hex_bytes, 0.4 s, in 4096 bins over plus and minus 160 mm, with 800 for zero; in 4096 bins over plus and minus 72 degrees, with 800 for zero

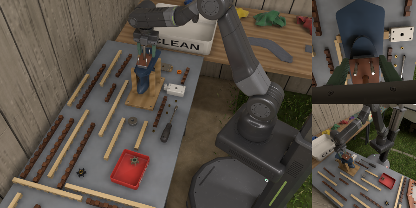R -41 885 1127, 1 100 0, 96 -1 -27, 58. Base. Camera 1115, 0 74 67, 100 0 0

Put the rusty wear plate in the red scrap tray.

7FF80767B800800800916800800800
